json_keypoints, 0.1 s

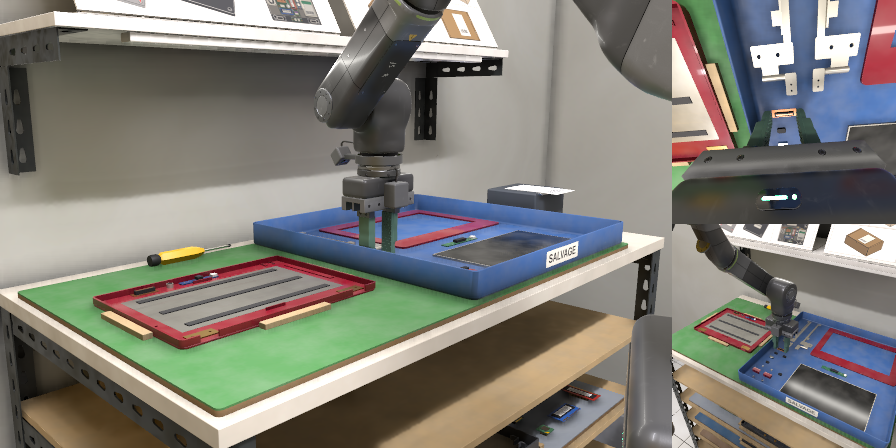R 523 -352 828, 0 0 -100, -35 -94 0, 35. Base. Camera 179 532 1064, 42 -89 -20, -91 -42 0
{"arm": {"points": [523.6, -352.2, 947.6, 532.8, -326.7, 827.5, 513.8, -377.9, 827.7]}, "base": [0.0, 0.0, 0.000]}

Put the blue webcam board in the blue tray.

{"arm": {"points": [527.6, -353.6, 966.1, 535.2, -332.3, 846.1, 519.3, -375.1, 846.2]}, "base": [0.0, -0.1, 0.000]}
